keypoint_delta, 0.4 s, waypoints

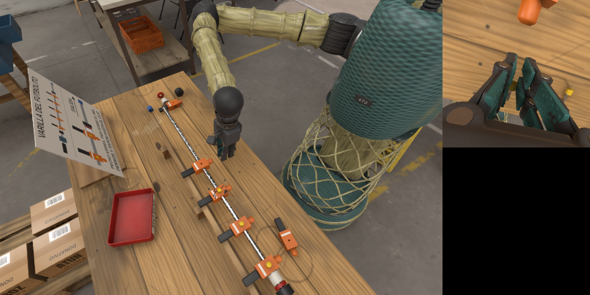R -14 670 488, -6 100 -4, -53 0 85, 11. Base. Camera 734, -4 79 61, 100 4 0

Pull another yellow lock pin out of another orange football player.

R494541497507500518520500500 B500500500
